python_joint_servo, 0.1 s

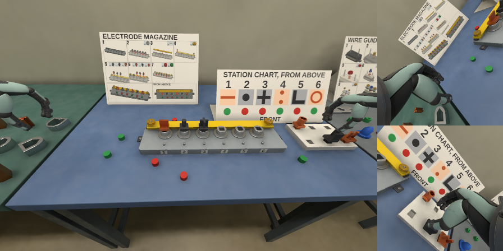R joints 96 109 -65 98 117 -70 36, 583 -461 96, 0 0 -100, 100 0 0, 39, tips 13 13 105, 18 65 105, 3 64 106. L joints 112 105 -68 110 120 -80 47, 563 341 137, 0 0 -100, -98 21 0, 35, tips 13 -15 105, 17 -63 106, 4 -63 105. Torso joints 73. Base. Head -3 18. Camera 292 -5 342, 76 -5 -65, -5 -100 2
right.servo_j([1.672, 1.911, -1.129, 1.708, 2.041, -1.222, 0.632])
right.gripper.move(0.039)
right.move_thumb(0.013, 0.013, 0.105)
right.move_index(0.018, 0.065, 0.105)
right.move_middle(0.003, 0.064, 0.106)
left.servo_j([1.960, 1.825, -1.192, 1.927, 2.096, -1.402, 0.827])
left.gripper.move(0.035)
left.move_thumb(0.013, -0.015, 0.105)
left.move_index(0.017, -0.063, 0.106)
left.move_middle(0.004, -0.063, 0.105)
torso.move(0.073)
base.move(0.000, 0.000, 0.000)
head.move(-0.052, 0.314)

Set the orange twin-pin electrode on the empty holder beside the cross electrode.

right.servo_j([1.622, 1.942, -1.150, 1.562, 2.141, -1.180, 0.408])
left.servo_j([1.960, 1.824, -1.192, 1.927, 2.096, -1.403, 0.827])
left.move_thumb(0.012, -0.015, 0.105)
left.move_middle(0.004, -0.064, 0.105)
